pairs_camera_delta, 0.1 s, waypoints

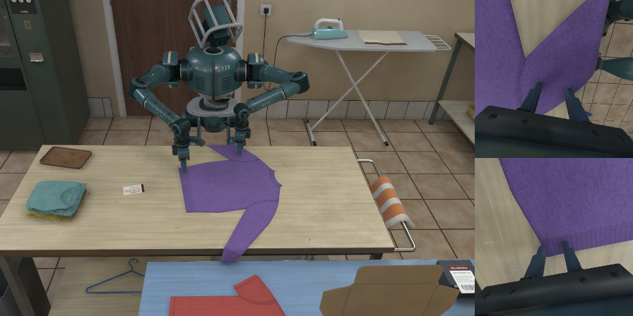R -239 39 1900, -3 81 59, 22 58 -78, 33. L 14 -40 2023, -3 81 59, 14 -58 80, 45. Base. Camera 2050, 3 -80 -59

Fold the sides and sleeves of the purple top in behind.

R: position x=+0 y=+1 z=+1 rotation rx=-0.1 ry=+0.0 rz=-0.1 | L: position x=+0 y=+2 z=+1 rotation rx=+0.1 ry=-0.7 rz=+0.7 | base forward=+0 left=+0 turn_left=+0.0
